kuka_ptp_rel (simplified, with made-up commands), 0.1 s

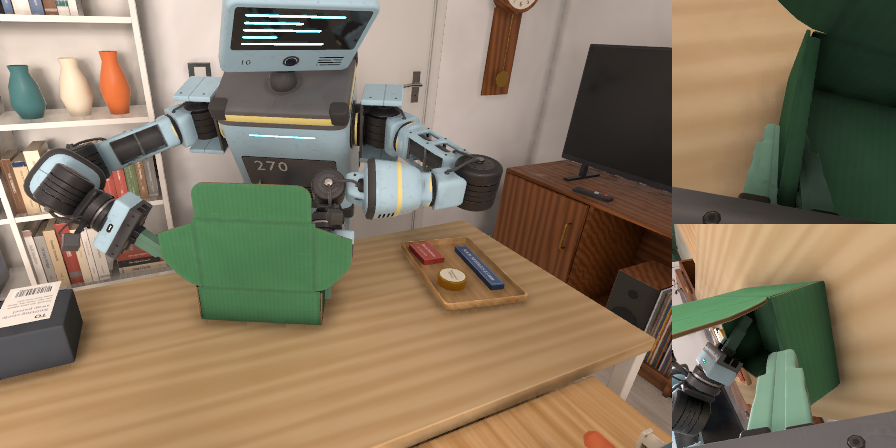R joints 105 41 -66 84 120 -68 30, 585 -109 111, -4 82 -57, 5 -57 -82, 0. L joints 112 43 -88 125 41 -87 88, 540 167 29, 61 5 -79, 9 -100 1, 9. Torso joints 302. Base. Camera 1199 280 494, -89 -12 -43, -14 99 2

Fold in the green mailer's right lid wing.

R: PTP_REL {A1 1.35, A2 -3.49, A3 0.27, A4 -7.83, A5 0.96, A6 -4.48, A7 -3.40}
R: GRIP(0.4)
L: GRIP(0.0)
